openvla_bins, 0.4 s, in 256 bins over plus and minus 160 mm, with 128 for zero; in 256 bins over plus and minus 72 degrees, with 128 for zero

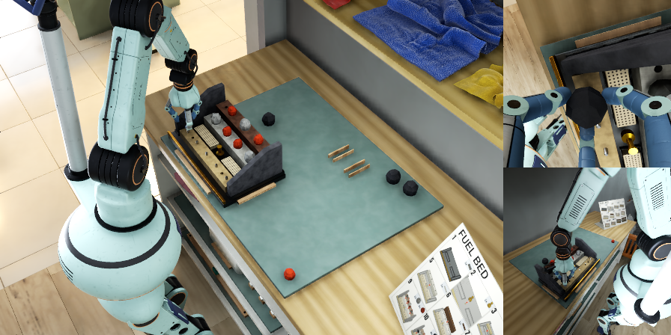R -207 -150 2000, -2 64 76, 97 19 -13, 37, tips 0 -28 146, 23 13 146, -22 13 146. Base. Camera 1436, -5 -69 -72

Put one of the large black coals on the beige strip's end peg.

128 136 136 128 128 128 41 128 128 128 129 128 129 128 128 128 128 128 128
